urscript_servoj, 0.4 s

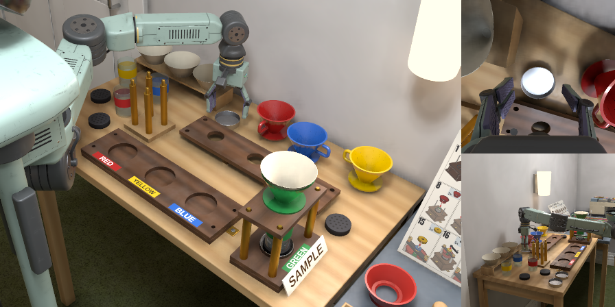R joints -43 102 93 82 78 89 122, 813 24 48, 0 0 -100, 34 -94 0, 87. Torso joints 602. Base. Camera -180 -765 906, 62 48 -62, 65 -76 6
servoj([-0.7577, 1.7811, 1.6257, 1.4226, 1.3564, 1.5483, 2.1331])
rq_move(70)
set_torso([0.602])
set_base([0.000, 0.000, 0.0000])

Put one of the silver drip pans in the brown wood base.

servoj([-0.7594, 1.7555, 1.6468, 1.4340, 1.3791, 1.5204, 2.1266])
set_base([0.000, 0.000, 0.0001])
